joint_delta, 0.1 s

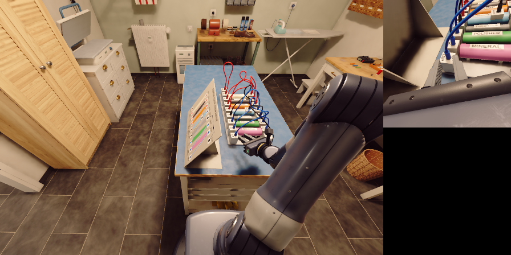R joints 36 38 120 -70 -56 -159, 490 -98 111, 84 35 -42, 40 -92 3, 25. Torso joints 517. Base. Camera 20 154 692, 68 1 -74, 2 -100 0

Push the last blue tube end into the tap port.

R558437530420487548500 B500500500
